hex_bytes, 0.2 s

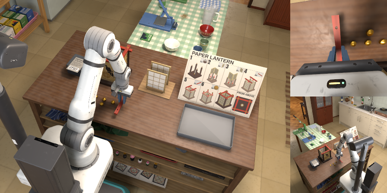R -50 1234 1004, 0 100 -1, -94 0 33, 17. Base. Camera 1282, 5 76 64, 100 -6 0

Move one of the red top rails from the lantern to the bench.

7FD7FE91F800800800FFF800800800
